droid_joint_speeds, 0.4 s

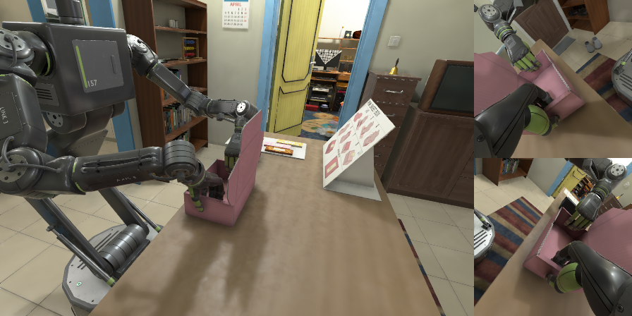R joints 42 28 -39 78 76 -79 -62, 504 -134 817, 6 -1 -100, 5 100 -1, 5, tips 15 36 124, 21 56 125, 4 57 125, -13 57 121, -28 57 110. L joints 45 19 -38 70 72 -82 -67, 516 92 815, 6 -1 -100, 5 100 -1, 5, tips 15 -38 123, 21 -58 124, 4 -58 125, -12 -57 121, -28 -56 109. Torso joints 419. Base. Camera 740 -611 1240, -26 85 -45, 95 31 5

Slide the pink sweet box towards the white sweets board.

[0.01, -0.01, -0.01, 0.00, -0.01, 0.00, 0.01, 1.00, 0.000, 0.000, 0.000, 0.000, 0.000, 0.000, 0.000, 0.000, 0.000, 0.000, 0.000, 0.000, 0.000, 0.000, 0.000, 0.00, 0.01, 0.01, -0.01, 0.01, 0.00, -0.01, 1.00, 0.000, 0.000, 0.000, 0.000, 0.000, 0.000, 0.000, 0.000, 0.000, 0.000, 0.000, 0.000, 0.000, 0.000, 0.000, 0.000, 0.011, 0.019, 0.000]
